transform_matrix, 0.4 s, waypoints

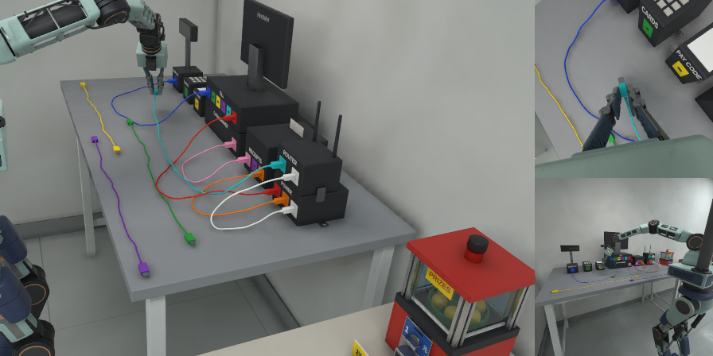R 579 484 948, 17 41 -90, 94 -35 1, 15. Base. Camera 156 -1297 1547, 40 79 -46, 91 -41 8
matrix: 0.308 0.937 0.166 0.579 0.842 -0.350 0.410 0.484 0.443 0.013 -0.897 0.948; gripper: 0.015
base: 0.000 0.000 0.000

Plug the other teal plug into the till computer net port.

matrix: 0.618 0.723 0.309 0.595 0.651 -0.690 0.315 0.370 0.441 0.007 -0.898 1.034; gripper: 0.000
